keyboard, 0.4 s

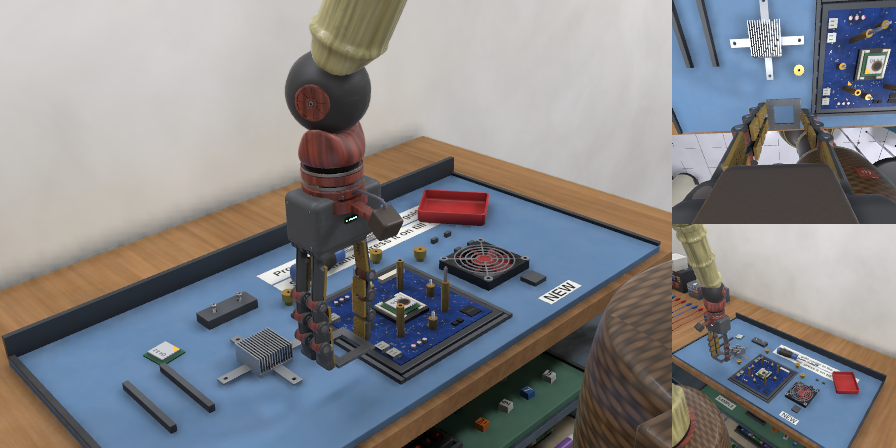R -17 500 756, 0 100 0, 75 0 66, 53. Camera 596, -2 43 90, 100 4 0

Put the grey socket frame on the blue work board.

> a1 f51 s1 x19
